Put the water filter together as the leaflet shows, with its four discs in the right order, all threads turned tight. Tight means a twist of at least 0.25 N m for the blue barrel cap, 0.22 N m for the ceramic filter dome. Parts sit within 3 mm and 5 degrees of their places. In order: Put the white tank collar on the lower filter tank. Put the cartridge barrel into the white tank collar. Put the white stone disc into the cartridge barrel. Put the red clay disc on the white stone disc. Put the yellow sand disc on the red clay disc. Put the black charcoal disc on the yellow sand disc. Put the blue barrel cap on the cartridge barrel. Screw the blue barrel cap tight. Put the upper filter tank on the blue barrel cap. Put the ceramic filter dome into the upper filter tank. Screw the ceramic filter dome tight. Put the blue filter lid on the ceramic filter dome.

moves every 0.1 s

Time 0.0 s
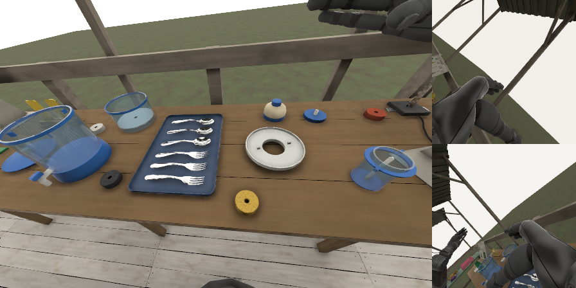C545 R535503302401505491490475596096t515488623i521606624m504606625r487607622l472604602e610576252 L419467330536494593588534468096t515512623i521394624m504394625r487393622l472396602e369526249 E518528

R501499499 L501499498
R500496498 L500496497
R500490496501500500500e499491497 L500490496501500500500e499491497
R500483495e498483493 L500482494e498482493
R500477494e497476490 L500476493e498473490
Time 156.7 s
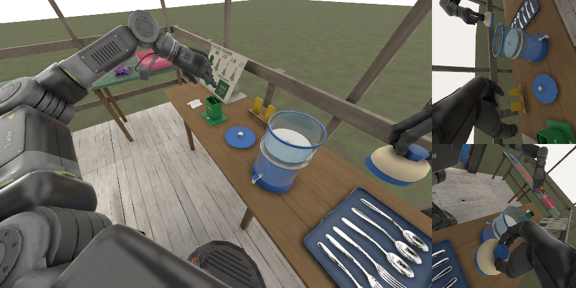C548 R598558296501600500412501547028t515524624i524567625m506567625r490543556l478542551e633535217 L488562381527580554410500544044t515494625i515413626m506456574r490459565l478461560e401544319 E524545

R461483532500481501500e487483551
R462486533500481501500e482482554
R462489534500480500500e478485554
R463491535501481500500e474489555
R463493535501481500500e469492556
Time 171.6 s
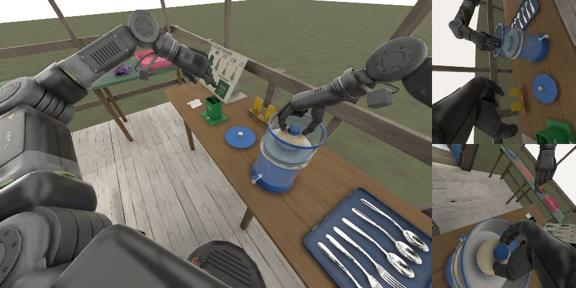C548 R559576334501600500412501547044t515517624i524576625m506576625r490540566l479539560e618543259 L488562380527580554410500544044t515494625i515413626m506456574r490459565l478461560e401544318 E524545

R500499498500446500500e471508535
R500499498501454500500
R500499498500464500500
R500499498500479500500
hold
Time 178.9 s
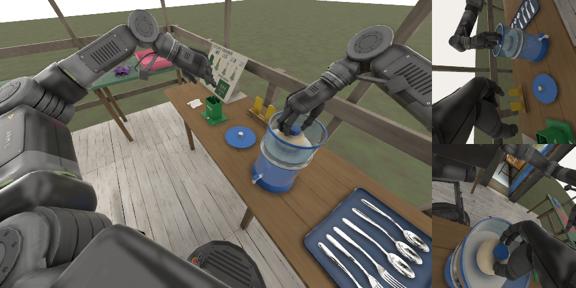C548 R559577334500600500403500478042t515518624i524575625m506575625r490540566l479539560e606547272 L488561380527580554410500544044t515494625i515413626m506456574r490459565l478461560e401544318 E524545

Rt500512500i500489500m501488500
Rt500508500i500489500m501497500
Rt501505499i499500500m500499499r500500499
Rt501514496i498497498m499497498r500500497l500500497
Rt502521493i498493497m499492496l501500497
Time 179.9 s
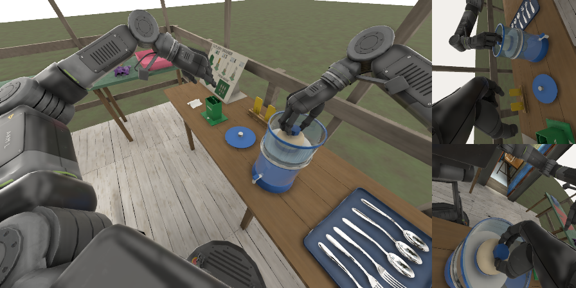C548 R559577334500600500402500482028t514525624i524567625m506567624r490540560l479540555e606547272 L488561380527580554410500544044t515494625i515413626m506456574r490459565l478461560e401544318 E524545

R500502499500530500500
R501502499500544500500m500492498r500501497l500501498
R501502499500553500500e530494466
R501502499500555500500
R501502499500553500500t503522494r499501499l500501499
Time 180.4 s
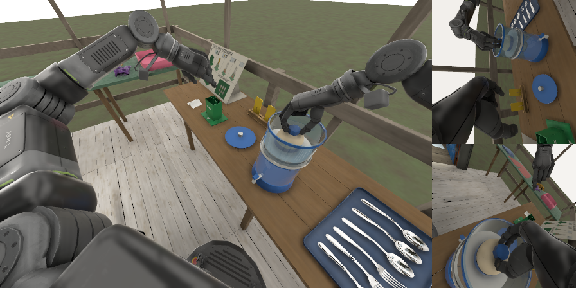C548 R559577334501600500419501558028t514524624i524567625m506567624r490541557l478541552e619544259 L488561381527580554410500544044t515494625i515413626m506456574r490459565l478461560e401544319 E524545

R501502499500551500500
R500502499500550500500e504475487
R500502499500549500500r500502499
R501502499500549500500
R501502499500551500500e483475513
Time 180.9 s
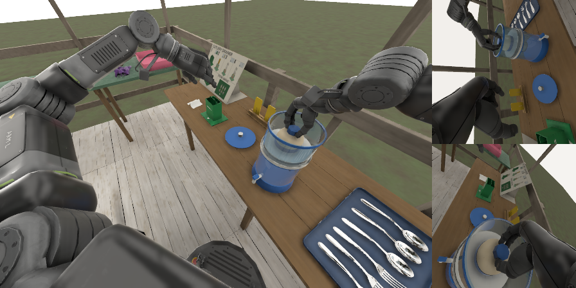C548 R560577334500600500491500600028t514524624i524567625m506567624r490543556l478542551e620533254 L488562381527580554410500544044t515494625i515413626m506456574r490459565l478461560e401544319 E524545

R501502500500554500500
R501502500500556500500
R501502499499556500500e464482531
R502502499499557500500
R502502499499556499500e457489532
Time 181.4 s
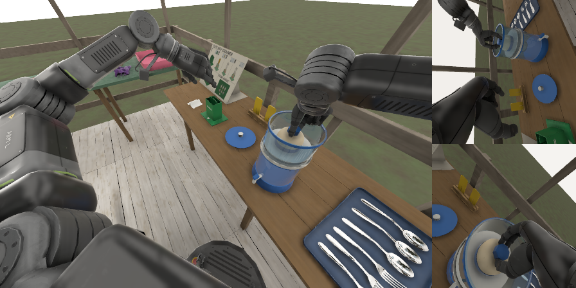C548 R560577334499600500569501572028t513524624i524567625m506567624r490543556l478542551e605523267 L488562381527580554410500544044t515494625i515413626m506456574r490459565l478461560e401544319 E524545

R502502499499552499500e457486526
R502502499500543499500
R502502499500528500500t505522494l500500499
R502502499500514500500
hold
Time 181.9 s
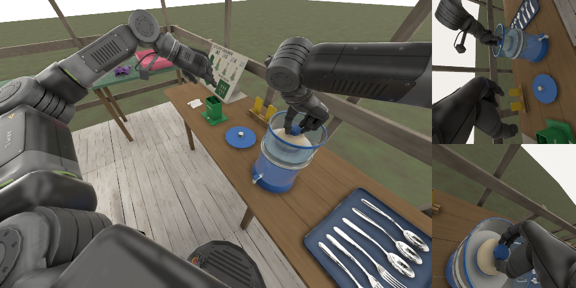C548 R560577334500600500598500518028t513524624i524567625m506567624r490543556l478542551e592520275 L489561380527580554410500544044t515494625i515413626m506456574r490459565l478461560e402544319 E524545

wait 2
R502501499t504516496i499493498m500494498
R502500499t501505500i500498500m500498500
Rt500499500i500501500m500501500
R501499499500498501500t500499500i500502500m500502500e500496498
R501499499500487501500t500499500i500502500m500502500
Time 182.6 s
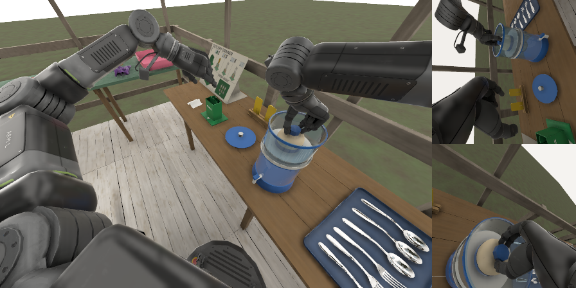C548 R560577334499600500598501520032t514521625i524568625m506568624r490543556l478542551e591519274 L489562380527580554410500544044t515494625i515413626m506456574r490459565l478461560e401544318 E524545

R501499499500474500500t500499500i500503500m500503500
R501499499500460500500t500495499i500506500m500506500r500499502l500499501
R500499499501450500500t501495499i500506500m500508500r500498504l500499503e535502474
R500499499501445501500t501497500m500505501r500496505l501498506
R500498498500444500500i499502501r500498506
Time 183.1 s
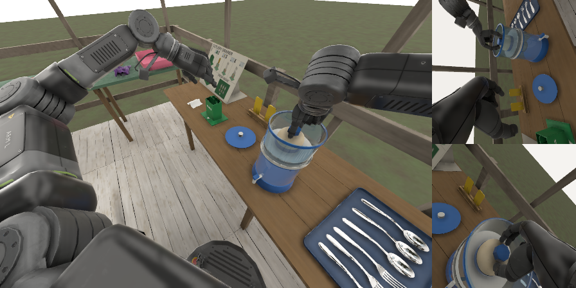C548 R560577334500600499556501583044t514516624i524575625m506576625r490540560l478540555e605520264 L489561380527580554410500544044t515494625i515413626m506456574r490459565l478461560e401544318 E524545

R500498499500444500500r500500504l501500502e537520471
R500499499501444501500t500501500i500501500r500501503l500500502
R500499499501447501500r500500502
R500499499501450501500r500500502e518521485
R500498499500453501500r500500502l501500502
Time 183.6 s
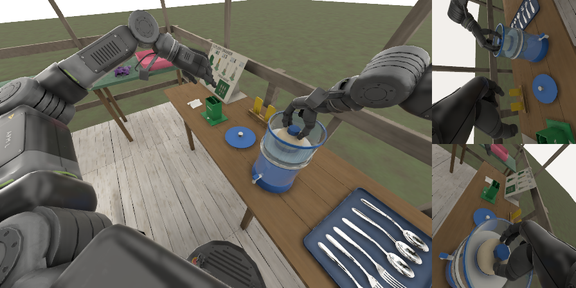C548 R559577334501600499467501594044t515517624i524576625m506576625r490540565l478539558e619530253 L488562380527580554410500544044t515494625i515413626m506456574r490459565l478461560e401544318 E524545

R500498499500454501500e506529503
R500499499500452501500
R501500499500450501500
R501499499501447500500
R500499498501446500500e477515532
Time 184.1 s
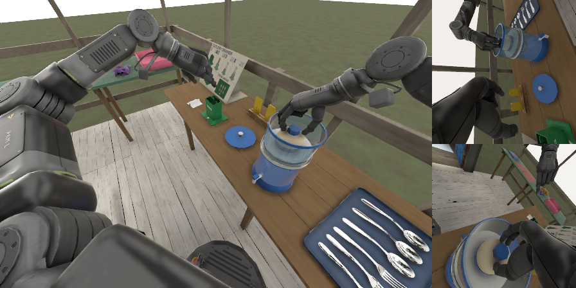C548 R559577334501600500407501536044t515517624i524576625m506576625r490540566l479539559e618544259 L488561380527580554410500544044t515494625i515413626m506456574r490459565l478461560e401544318 E524545

R499499498500447500500
R499499498500455500500
R500500498500466500500e475498524
R501499498500481500500
hold
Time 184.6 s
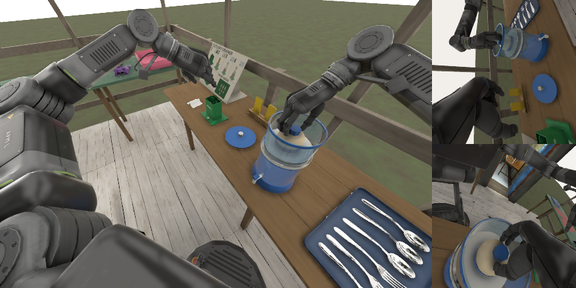C548 R559577333500600500402500478044t515517624i524576625m506576625r490540566l479539559e606545272 L488561380527580554410500544044t515494625i515413626m506456574r490459565l478461560e401544318 E524545

hold
R501499499
Rt500501500i500499500m500499500
Rt500507500i500494500m500493500
Rt500512500i500488500m500488500
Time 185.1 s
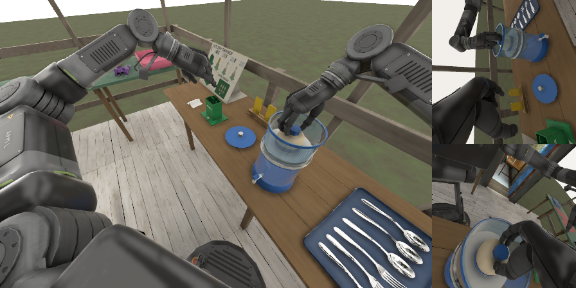C548 R559576334500600500403500477036t515521624i524573625m506572625r490540566l479539559e606545272 L488561380527580554410500544044t515494625i515413626m506456574r490459565l478461560e401544318 E524545

Rt500511500i500489500m500488500
Rt501500500i500497500m500499500
Rt501509498i499500499m500498498r500500498l500500499
Rt502518495i498496498m500495497r500500497l500500497
Rt502522494i498493498m500492497
